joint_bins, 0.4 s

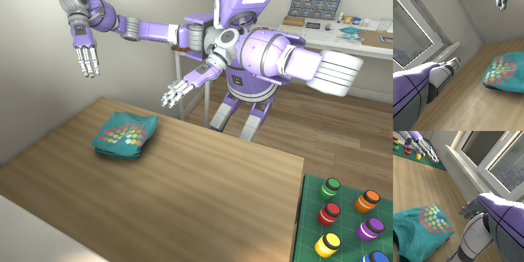R joints 127 66 -58 83 113 -87 -32, 538 -311 1046, 7 10 -99, 55 83 12, 96, tips 15 -12 123, 21 106 124, 4 106 126, -13 107 122. L joints 149 43 -89 142 62 -83 88, 446 41 988, 26 -7 -96, -93 25 -27, 29, tips 55 -104 74, 27 -144 97, 4 -153 102, -18 -144 97. Torso joints 284. Base. Camera 897 420 1404, -58 -45 -67, -61 79 -1

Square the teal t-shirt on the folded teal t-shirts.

130 128 129 128 129 126 129 255 128 128 128 128 128 128 128 128 128 128 128 128 133 134 127 128 135 134 119 78 128 128 128 128 128 128 128 128 128 128 128 128 128 128 128 128
